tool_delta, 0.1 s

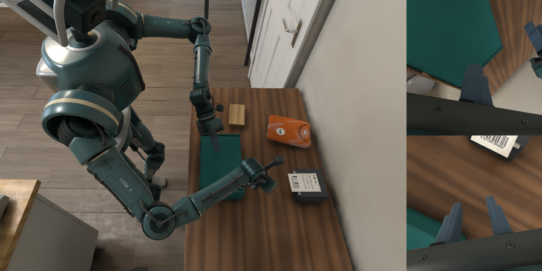R 244 833 343, 43 88 18, 61 -14 -78, 36. L 65 796 470, 32 75 -57, 53 -65 -55, 0. Base. Camera 959, 1 83 55, 100 -1 0

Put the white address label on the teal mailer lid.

R513503509485505476500 L547494498503495516500 B500500500
